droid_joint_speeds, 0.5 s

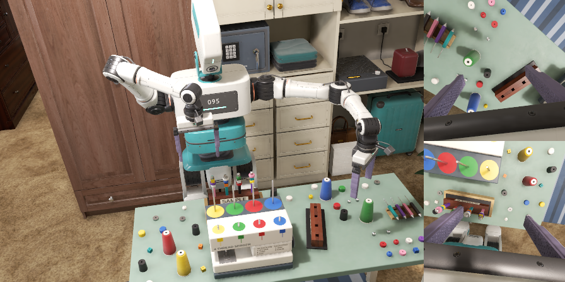R joints 145 22 -123 107 -42 75 -117, 371 -88 393, 0 0 -100, 0 -100 0, 128. L joints 90 67 -87 73 -91 93 -129, 491 507 238, 0 0 -100, 70 -71 0, 128. Torso joints 397. Base. Camera 1663 -105 1270, -84 5 -54, 11 99 -9

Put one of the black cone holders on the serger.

[-0.42, 0.07, -0.20, 0.31, -0.56, -0.46, 0.26, 0.49, 0.00, 0.00, 0.00, 0.00, 0.00, 0.00, 0.00, 0.00, 0.001, 0.000, 0.000, 0.000]
